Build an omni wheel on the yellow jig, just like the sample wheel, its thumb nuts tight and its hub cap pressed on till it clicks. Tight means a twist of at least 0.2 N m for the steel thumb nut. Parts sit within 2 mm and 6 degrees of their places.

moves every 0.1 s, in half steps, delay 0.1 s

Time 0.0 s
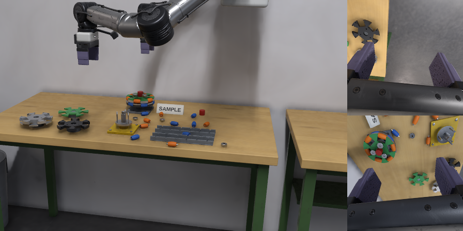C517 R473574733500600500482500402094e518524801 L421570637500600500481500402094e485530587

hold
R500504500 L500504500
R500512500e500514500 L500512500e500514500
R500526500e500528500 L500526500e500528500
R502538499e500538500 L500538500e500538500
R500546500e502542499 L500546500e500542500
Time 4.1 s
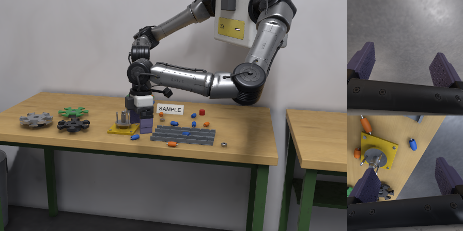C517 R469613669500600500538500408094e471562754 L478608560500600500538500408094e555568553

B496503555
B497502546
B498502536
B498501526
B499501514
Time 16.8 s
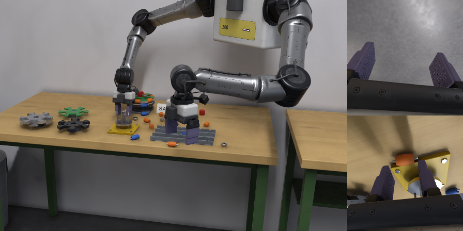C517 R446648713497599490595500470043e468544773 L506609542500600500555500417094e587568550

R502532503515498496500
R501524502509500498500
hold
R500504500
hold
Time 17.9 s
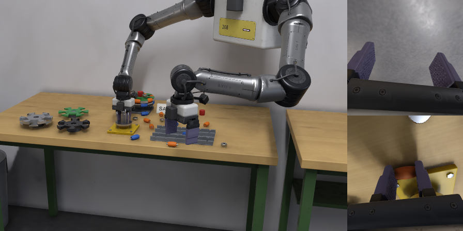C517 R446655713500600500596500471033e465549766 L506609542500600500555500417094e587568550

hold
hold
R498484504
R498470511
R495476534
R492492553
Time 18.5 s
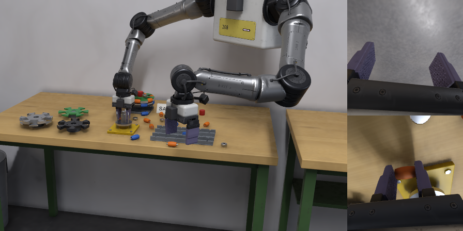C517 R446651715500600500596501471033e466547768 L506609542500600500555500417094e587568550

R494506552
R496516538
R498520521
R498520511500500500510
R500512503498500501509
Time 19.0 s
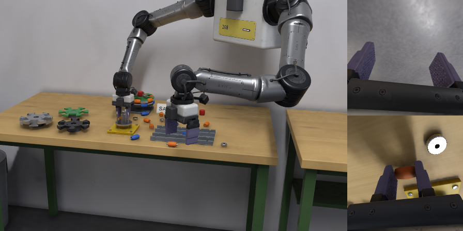C517 R444654726500600500596500471033e468545774 L506609542500600500555500417094e587568550

R500504500500500500500
hold
hold
hold
hold
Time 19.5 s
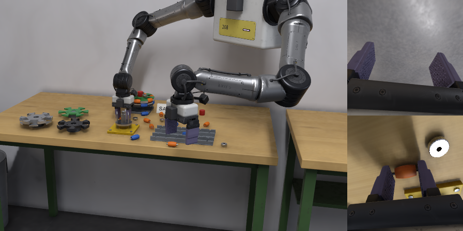C517 R444655726500600500596500471042e468546773 L506609542500600500555500417094e587568550

hold
hold
R495484496500498500540
R488468494502496499540
R476466488504486499540
R467472480509472498540e480488477
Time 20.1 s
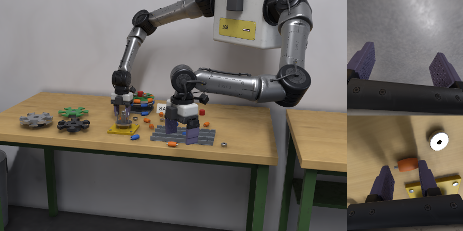C517 R442650725500600501596500474048e468544774 L506609542500600500555500417094e587568550

R457474472513462498540
R445472466517454500533
R435474464520450500500
R430476460520448503500
R426478458519446506500
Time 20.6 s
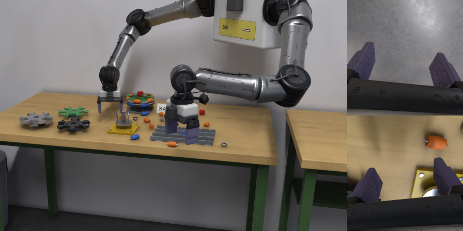C517 R428643717498599515599500514093e462543764 L506609542500600500555500417094e587569550

R427480460519444506500
R426480458519444508500e476496435
R425478457518446511500e479494436
R424478455515446514500e483496440
R428480457514446515500
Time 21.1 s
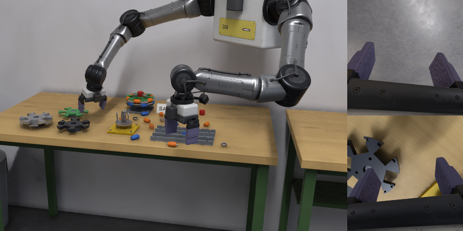C517 R408637705479594527578500562094e455543746 L506608542500600500555500417094e587568550

R432480459512448513500
R436482461511454514500
R445482466508462514500
R458486474506468511500
R476492485502482506500
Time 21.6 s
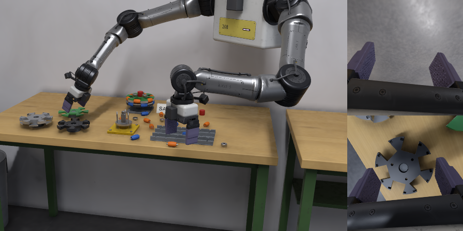C517 R390632694457588522545500589094e453543735 L506609542500600500555500417094e587568550

R494498495500494503500
hold
hold
hold
hold
R500522500
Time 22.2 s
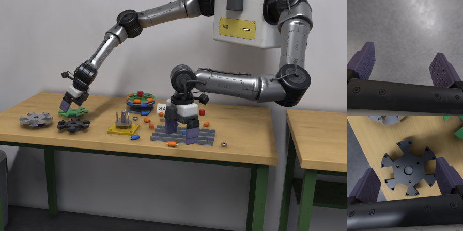C517 R389631693454587520540500592094e453542734 L506609542500600500555500417094e587568550

R500544500
R503558498
R503560498
R502552499
R500540500
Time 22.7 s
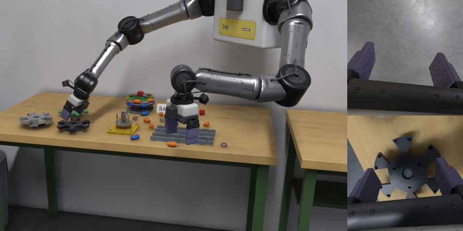C517 R389643693454587520540500592094e455551728 L506609542500600500555500417094e587568550

R500530500
R501522502
R501512502500502500500
R500504500
hold
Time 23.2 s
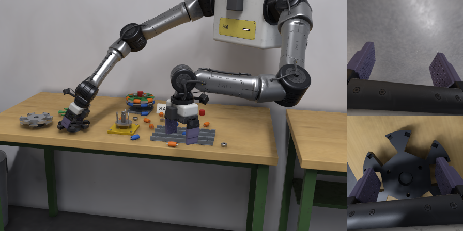C517 R389651693455587520541500591094e457557723 L506609542500600500555500417094e587568550

R500500500500500500466
R500500500
hold
hold
hold
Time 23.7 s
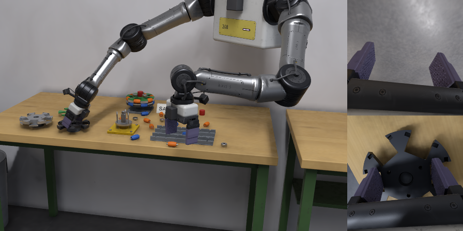C517 R389651693455587520541500591080e458557723 L506609542500600500555500417094e587568550

hold
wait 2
R503482500e488478511
R508460501
R531440502499504498500
R555432504500510500500
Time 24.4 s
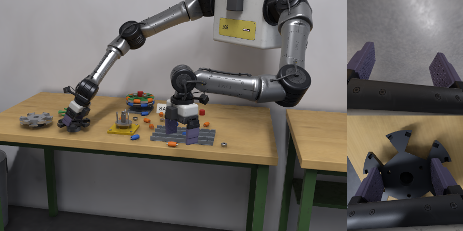C517 R390647693454587520541500591080e456553726 L506609542500600500555500417094e587568550

R581434504500514500500
R600442503500518500500
R611454504502518499500
R615464506502518499500e502480536
R616476505500518500500e503488528
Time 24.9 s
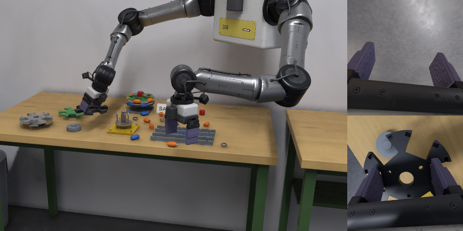C517 R413631694457587526552500585080e453540743 L506609542500600500555500417094e587568550

R614490505500516500500e505502516
R598502504500514500500
R578510504500512500500
R556512501500508500500
R538514501500506497500
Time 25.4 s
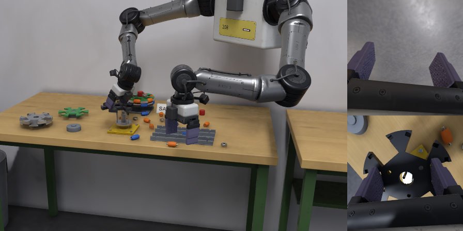C517 R441629696461586531563501577080e455541747 L506609542500600500555500417094e587568550

R520508500
hold
hold
hold
hold
R497502500
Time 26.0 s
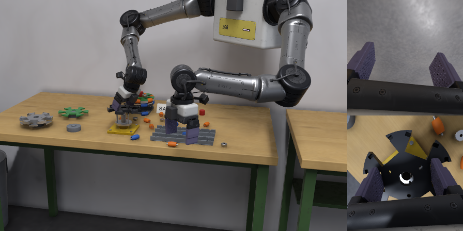C517 R446631696463587533565500576080e455543747 L506609542500600500555500417094e587568550

R497506500
R500508500
R502510499500500503500
R500510500
R500510500500500500500
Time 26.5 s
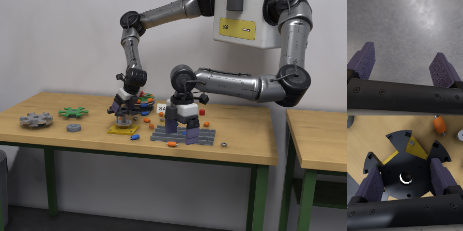C517 R446634696462586532565501576080e455545746 L506609542500600500555500417094e587568550

R500510500
R500508500
R500508500
R500506500
hold
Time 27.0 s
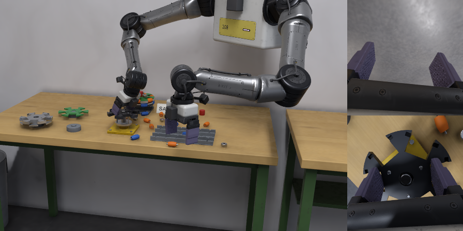C517 R446637696462587533565500576080e456546745 L506609542500600500555500417094e587568550

hold
hold
R500514500
R500530500
R500532500
R500526500
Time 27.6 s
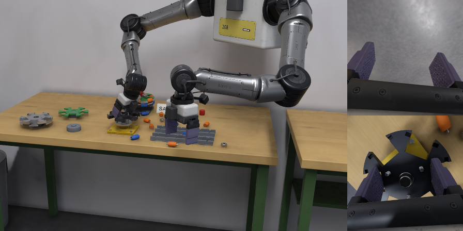C517 R446640696462587533566500576080e456549744 L506609542500600500555500417094e587568550

R500520500
R500518500500500500510
R500510500500500500508
hold
hold
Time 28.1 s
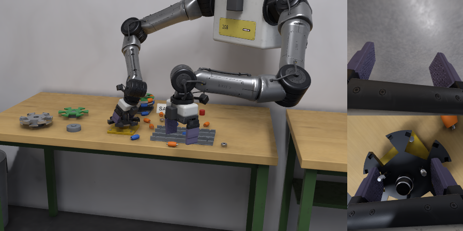C517 R446646696462587533565500576080e457552742 L506609542500600500555500417094e587568550

hold
hold
hold
hold
R500482500e494486502
R502466493499502498500e491476504
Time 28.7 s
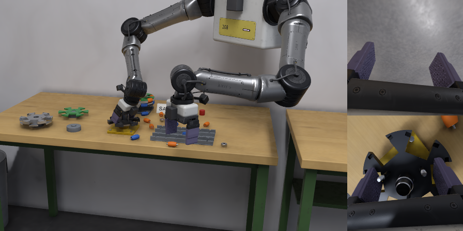C517 R446646696462587533565500576088e457552742 L506609542500600500555500417094e587568550

R514462472495508494500
R531470444489514488500
R544488419484520485500
R549504406481524482460
R549514406481524482460
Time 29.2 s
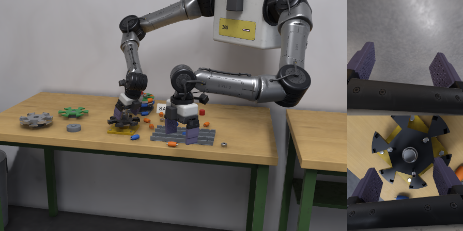C517 R452638685472591529573501569088e455550738 L506609542500600500555500417094e587569550

R545516416482522486460
R535516436484518489500e507522462
R524514455488514491500e505514474
R512508476494506495464
R504502492497502500500
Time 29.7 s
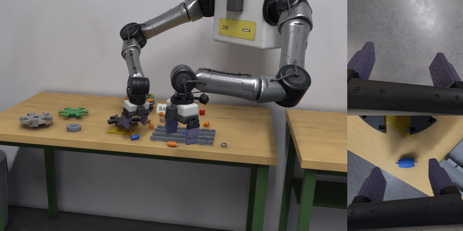C517 R462642664488598519584500554069e457557726 L506609542500600500555500417094e587569550

hold
hold
R500500500
hold
hold
R501522502500502500500
